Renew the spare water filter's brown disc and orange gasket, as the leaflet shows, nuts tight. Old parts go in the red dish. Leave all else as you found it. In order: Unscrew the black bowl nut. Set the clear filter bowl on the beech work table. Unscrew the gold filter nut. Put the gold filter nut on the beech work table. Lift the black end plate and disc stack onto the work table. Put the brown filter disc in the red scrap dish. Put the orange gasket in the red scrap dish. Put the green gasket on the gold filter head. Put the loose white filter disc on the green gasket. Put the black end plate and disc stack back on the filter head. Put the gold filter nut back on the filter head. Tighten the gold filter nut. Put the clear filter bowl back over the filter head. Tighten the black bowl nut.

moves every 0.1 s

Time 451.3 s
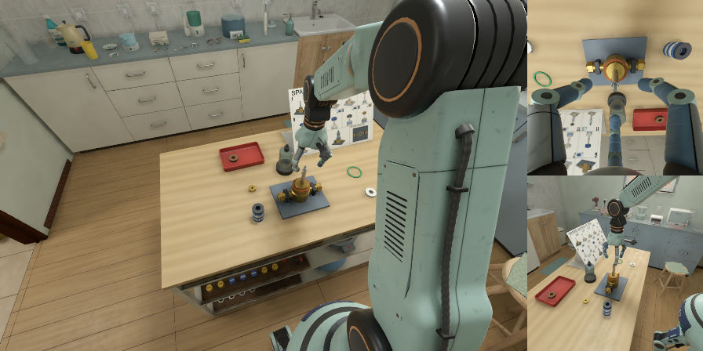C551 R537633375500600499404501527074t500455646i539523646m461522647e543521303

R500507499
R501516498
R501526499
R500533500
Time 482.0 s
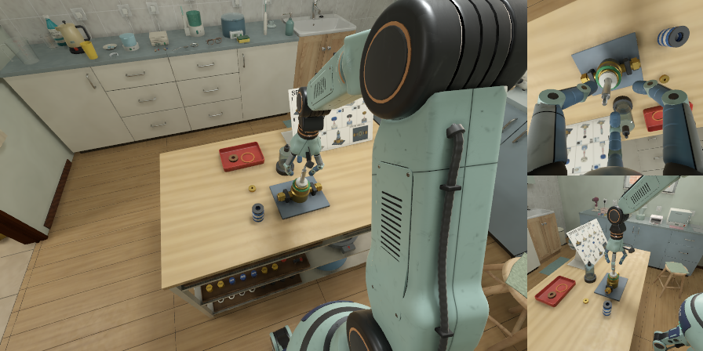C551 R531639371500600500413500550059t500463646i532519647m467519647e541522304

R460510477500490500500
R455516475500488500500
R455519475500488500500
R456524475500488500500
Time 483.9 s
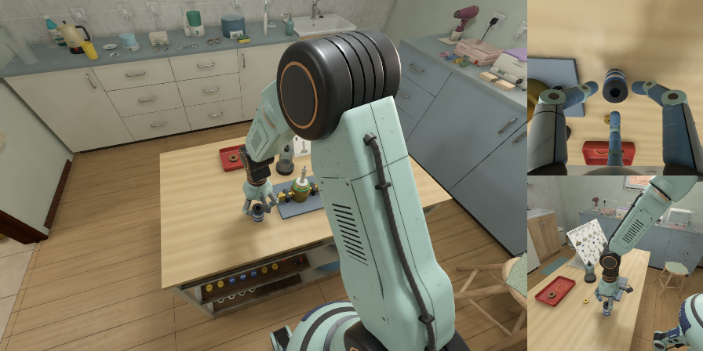C551 R496667352500600500402500520052t500465646i529517646m470517646e520532309

R499533500t500499501i502501501m498501501
R500532500
R500529500
R500521500t500499500
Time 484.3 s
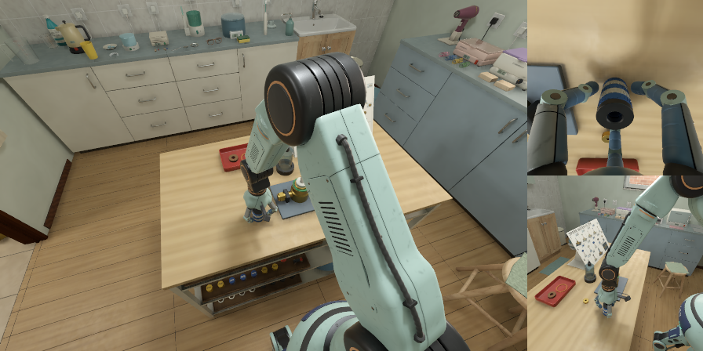C551 R496680352500600500402500520055t500464647i530517647m469518647e516540316

R500514499
R500507499
hold
hold
Rt500512500i490494500m511494500
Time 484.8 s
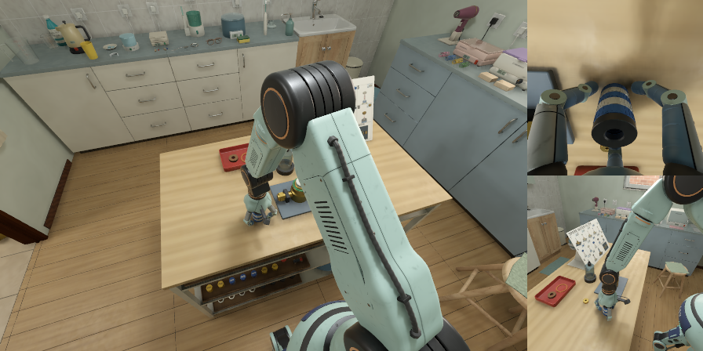C551 R496684351500600500402500520055t500464647i531517646m469518647e515543318

hold
Rt500512500i489494500m511494500
Rt500503498i496498498m505498498
Rt500508496i490495495m511493494
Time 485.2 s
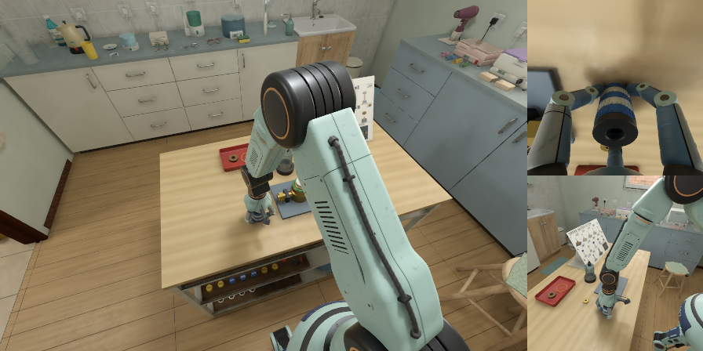C551 R496683352500600500402500520038t500473647i524513647m476514648e515543318

Rt500514493i483491491m518489490
Ri483491492m518489491
hold
hold
hold
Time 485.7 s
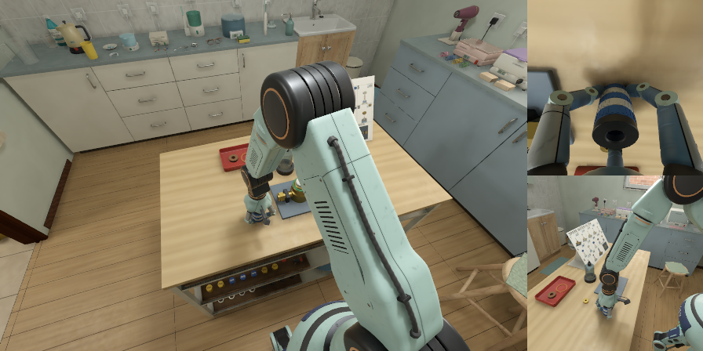C551 R496684351500600500402500520036t500474646i523513646m477513646e515543318

R500492501
R501483501500501500500
R504473502
R508465504500502500500
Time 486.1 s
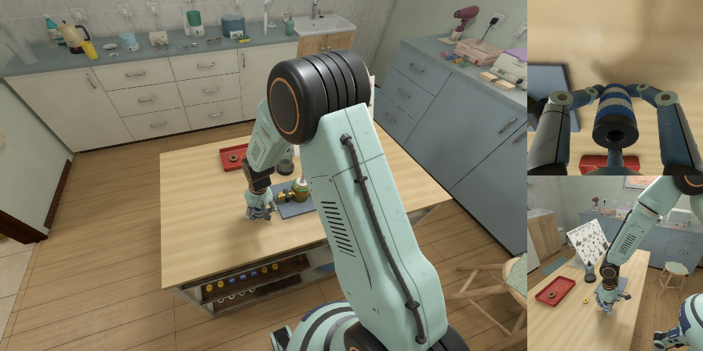C551 R497675352500600500402500521036t500474646i523513646m477513646e518538315

R513458507500504500500
R519455511499506500500
R524454514499507500500
R528455516500507500500
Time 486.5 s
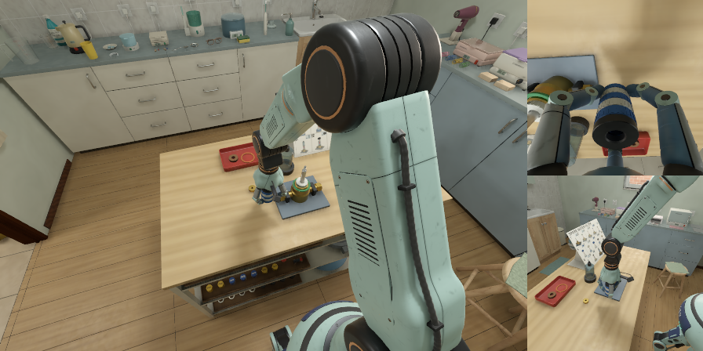C551 R506656357499600500404499529036t500474646i523513646m477513646e527527307

R530459517500508499500
R533460518499509499500
R535463520499510499500
R537466521500510500500
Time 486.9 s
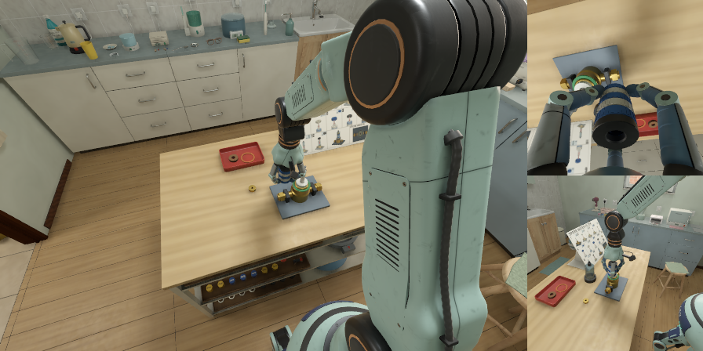C551 R521639365499600500409499543036t500474646i523513646m477513646e536521301

R536472521500509500500
R533480518500508499500m517488491
R528490516500507499500
R522498512500506499500
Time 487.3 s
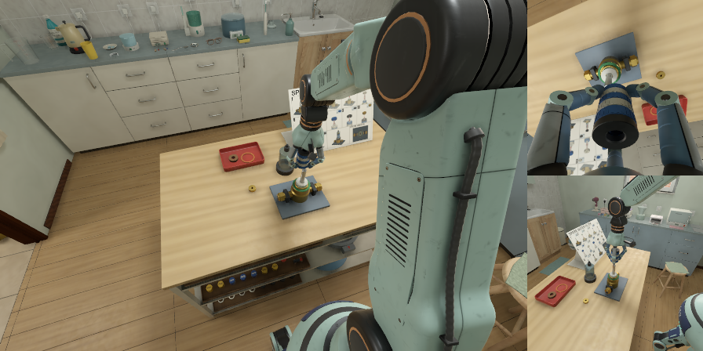C551 R534631373499600500415499553036t500474646i523513646m477513646e542520301

R513506508500504499500
R506510504
R502508501
hold
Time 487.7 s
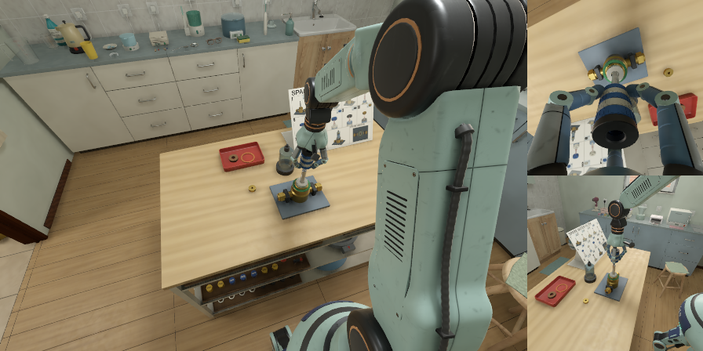C551 R537635374500600500416500555036t500474646i523513646m477513646e543521304

R500500500
hold
hold
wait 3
R500506500
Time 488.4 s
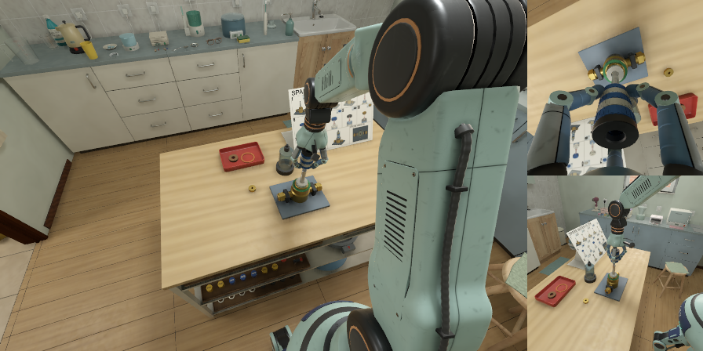C551 R537635374500600500416500555036t500474646i523513646m477513646e543521304

R500512500
R500515500
R500515500
R500516499
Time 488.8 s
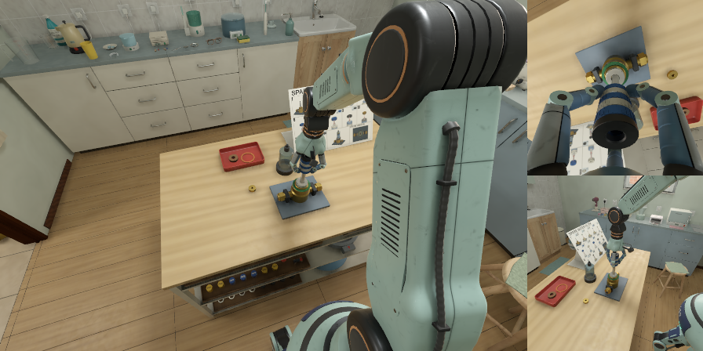C551 R537641374500600500416500555036t500474646i523513646m477513646e543524306

R500516499
R500515500
R500514500
R500515500
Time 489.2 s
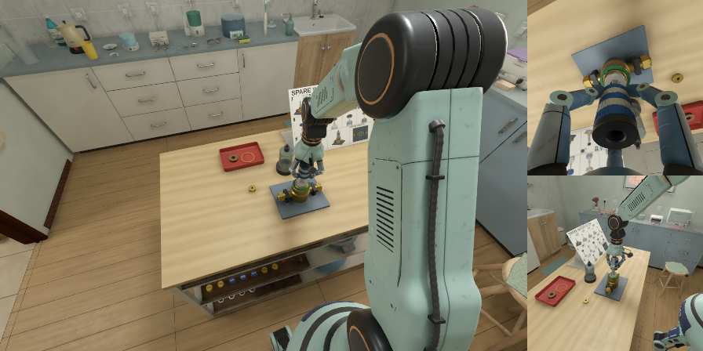C551 R537648374500600499416500555036t500474646i523513646m477513646e542526310

R499515500
R499516500
R500515500
R500513500
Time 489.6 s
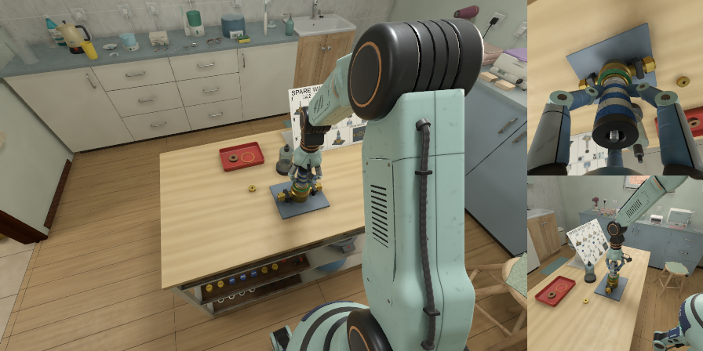C551 R537655374500600500416500555036t500474646i523513646m477513646e542529313

R500511500m517490492
R500507500
hold
hold
hold
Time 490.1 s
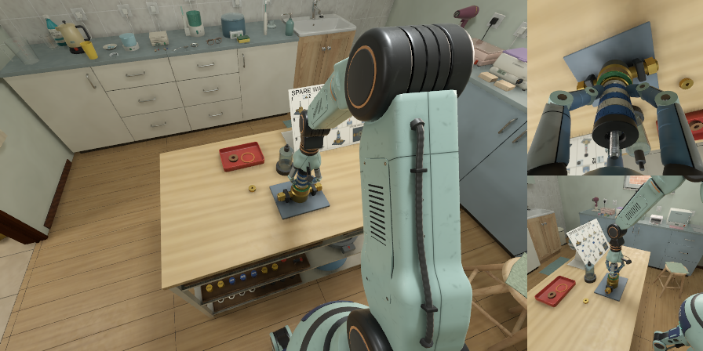C551 R537657374500600500416500555037t500474646i523513646m477513646e542531315

Rt500507498i491495497m509495497
Rt500499500i499500500m501500500
Rt500498500i502501500m498501500
Rt500496500i504502500m497502500
Rt500493500i507504500m494503500
Rt500492500m494504500
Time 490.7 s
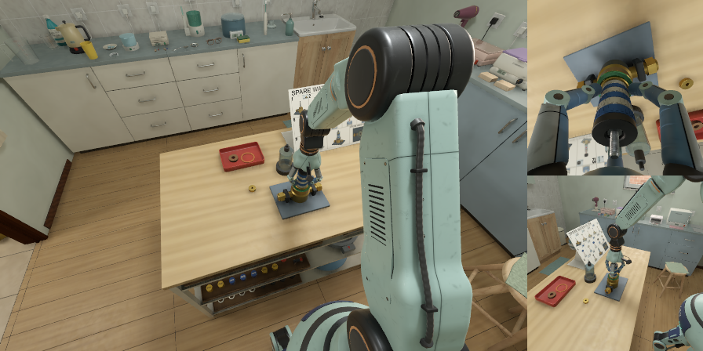C551 R537657374500600500416500555048t500468646i528516646m472516646e542531315

Rt500495500
Ri502502500
hold
hold
R500491500t500502500i497498500m503498500
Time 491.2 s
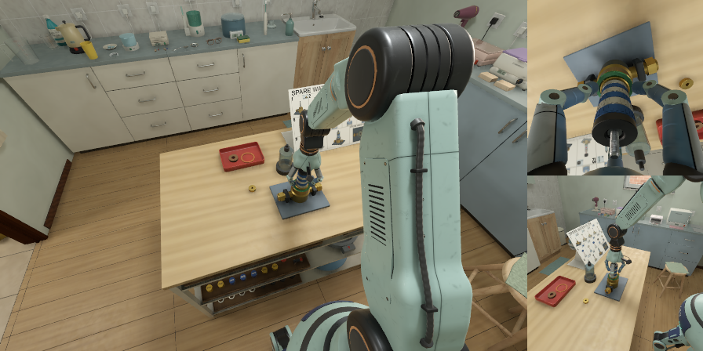C551 R537657374500600500416500555056t500465646i531518646m469518646e542531315

R500479500t500507499i490494498m510494498
R500465500t500503500i496498499m504498499
R500457499t500498501i503501501m498501501
R500453500m495503501
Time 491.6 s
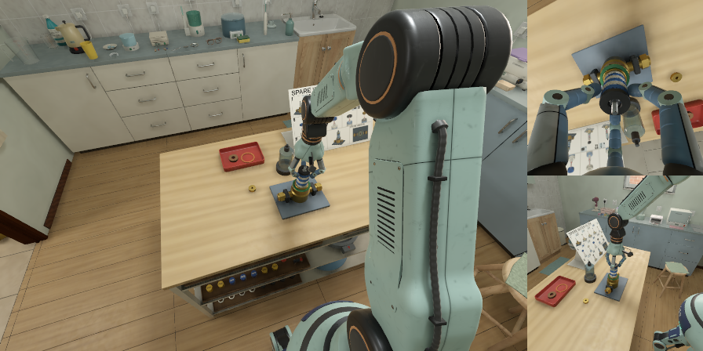C551 R537643374500600500416500555046t500468646i526515646m474515646e542525308

R500458500
R498468500500497500500t500499500
R494480501500493500500
R483494504499483500500
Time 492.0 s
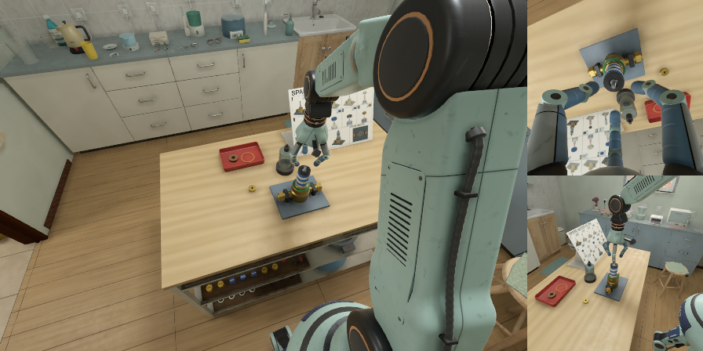C551 R535629374500600500414500550054t500465647i531517647m470517646e543520301

R472505506499472500500
R462516508500462500500
R456523508500455500500
R454528509500452500500
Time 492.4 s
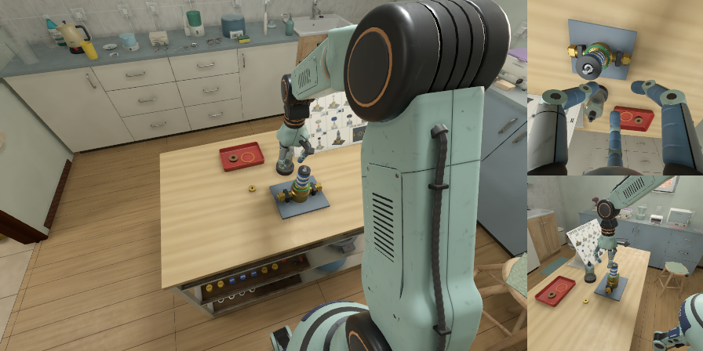C551 R520635377500600499400500499054t500465647i531517647m470517646e536524306

R455532509500452500500
R457535508501452501500
R460537507501453501500
R463541507501453500500
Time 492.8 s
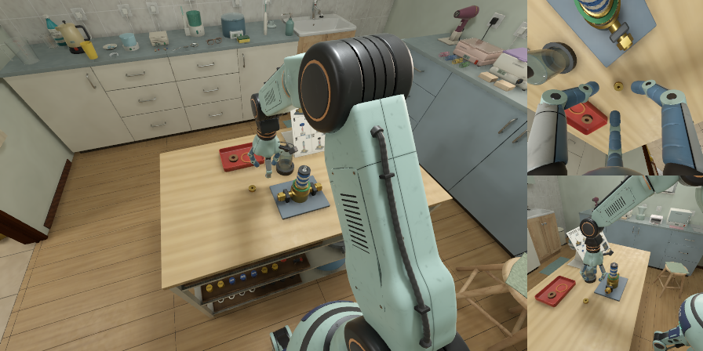C551 R501650381500600500426500433054t500465647i531517647m470517646e526535315

R467544506500455500500
R475545505500459501500
R483543503501464501500
R491532502501474501500
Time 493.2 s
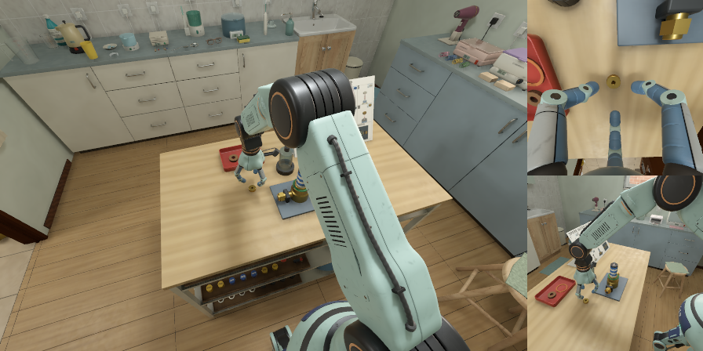C551 R490668383500600499479499402054t500465647i531517647m470517646e518549323

R496523501501483501500
R500511500501492500500
R501504500
R500500500500500500500
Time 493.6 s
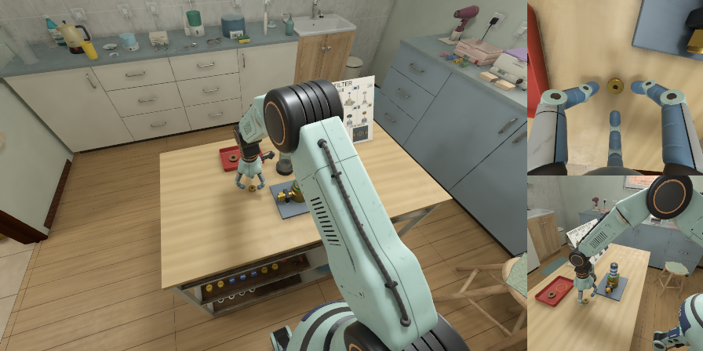C551 R489675383500600500495500400054t500465647i531517647m470517646e516553325

hold
hold
R501500500
hold
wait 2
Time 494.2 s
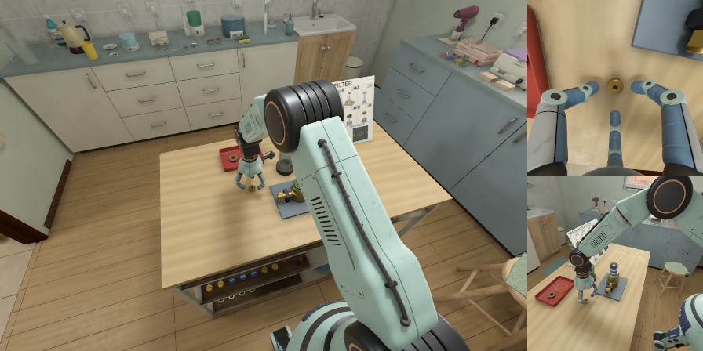C551 R489675383500600500495500400054t500465647i531517647m470517646e516553325

R501506500t500505500i495498500m504498500
R502512500
R501515501t500505500i495498500m504498500
R500516501i496498499
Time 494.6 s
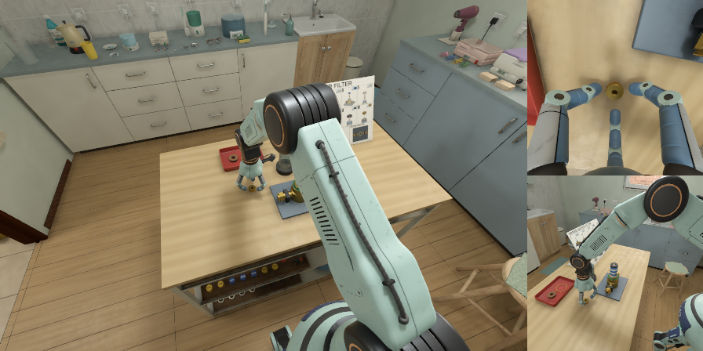C551 R490679383500600500495500400045t500470647i526515647m473516646e516556327

R500515500t500507498i490494497m509495498
R500510500t500501500i500499500m501499500
R500505500t500499500
hold
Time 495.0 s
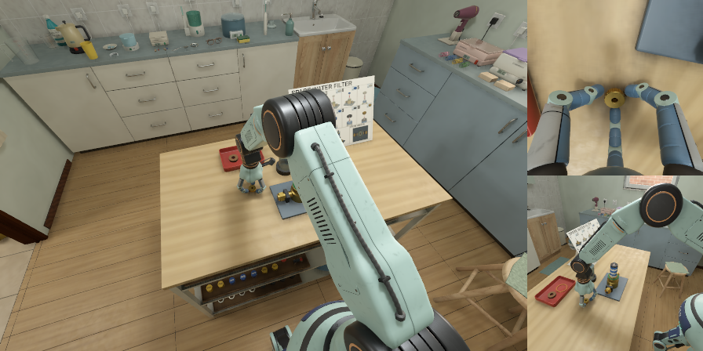C551 R490683383500600500495500400038t500473646i523513646m477514646e515559328

Ri502502500
hold
Rt500505500i494497500m505498500
Rt500511500i490494500m510495500
Rt500511500i490494500m510494500
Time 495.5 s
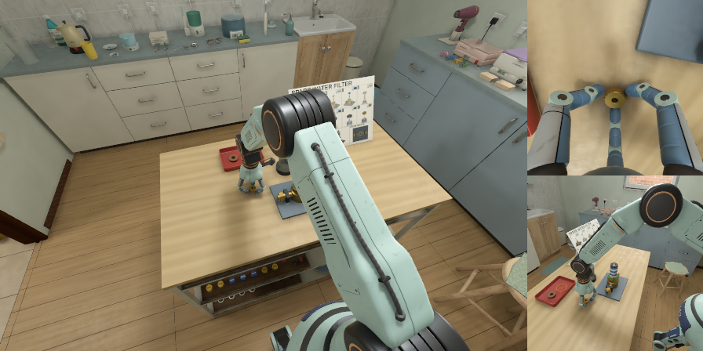C551 R490683383500600500495500400033t500475646i521512647m479513646e515559328

Rt500502499i497498499m502498499
Rt500504498i494496497m506496497
Rt500508496i489494494m511493494
Rt500510496i488493494m513493494
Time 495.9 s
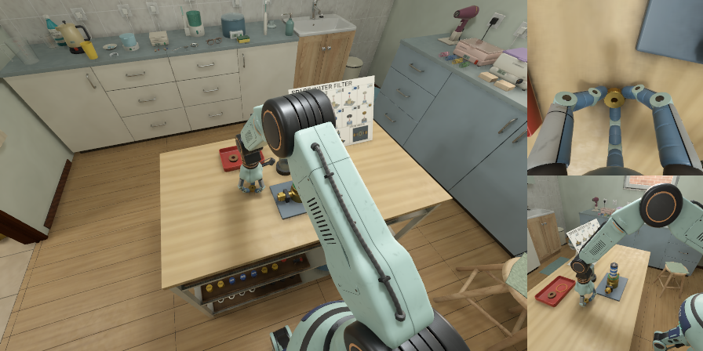C551 R490683383500600500495500400024t500479646i517510646m482510646e515559328

hold
hold
Rm511493494
hold
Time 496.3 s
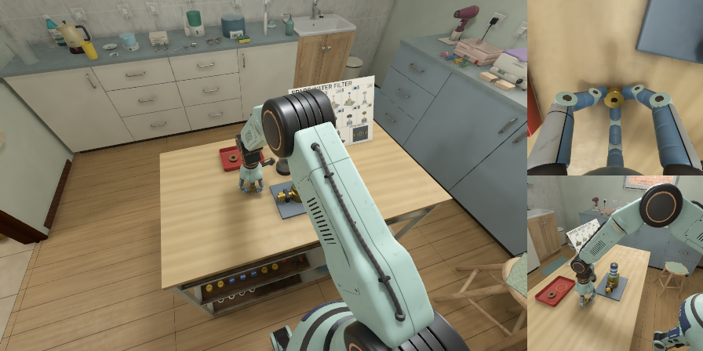C551 R490683383500600500495500400023t500479646i517509646m483510646e515559328

hold
R500490500
R501479500
R504466499
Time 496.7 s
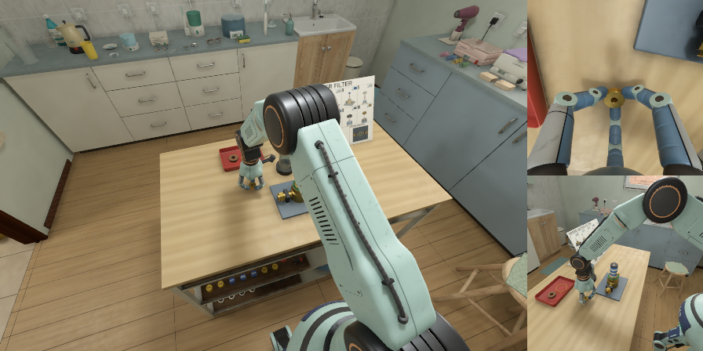C551 R490677383500600500495500400023t500479646i517509646m483510646e516556327

R508456498500501500500
R514451497500502500500
R520449495499504500500
R527453494499505500500
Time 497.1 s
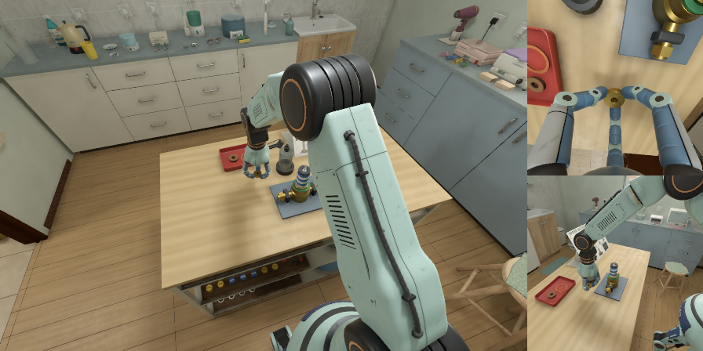C551 R497656382499600500491500400023t500479646i517509646m483510646e522541319

R533456494500505500500
R538461493500507499500
R542465492499508499500
R545470491499509500500t500510496i490493494m510493495
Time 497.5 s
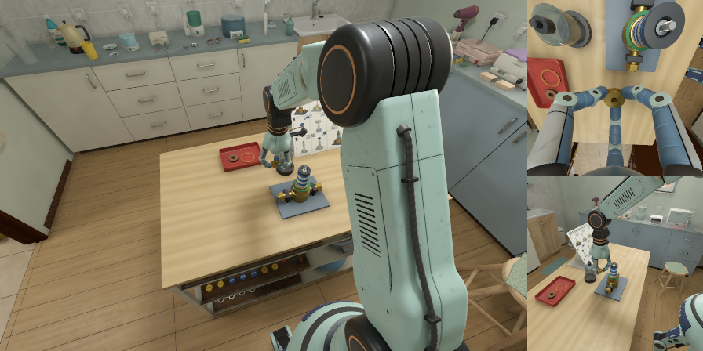C551 R514640379500600501480501402023t500479646i517509646m483510646e532528310

R548474491499509500500
R548481491499510499500
R542490492499509499500
R531498494500507499500
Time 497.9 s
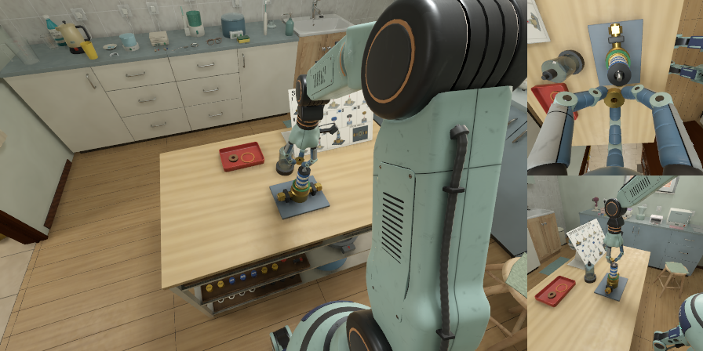C551 R533633375499600500467500406023t500479646i517509645m483510646e541521303

R520504496500504499500
R509504498
R503501500
hold
hold
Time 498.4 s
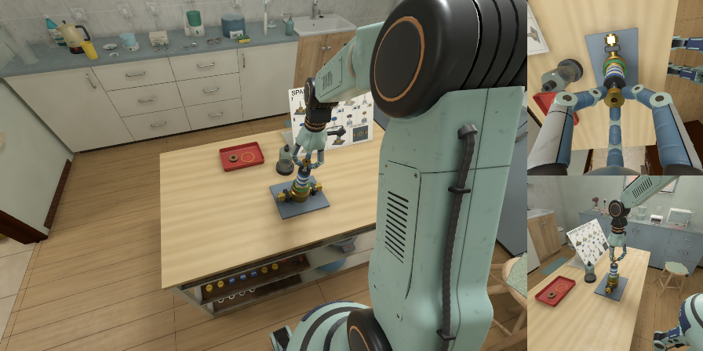C551 R537634374500600500465500406023t500479646i517509645m483510646e543521303

R499500500
hold
hold
hold
R501505500
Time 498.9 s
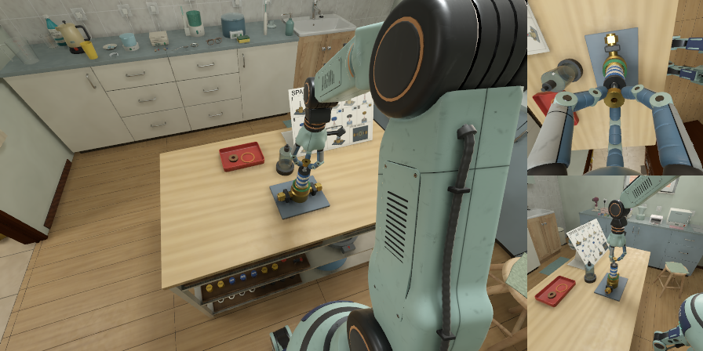C551 R537634374500600500465500406023t500479646i517509645m483510646e543521303

R501511500
R500512500i491493495m509492495
R500509500
R500505500
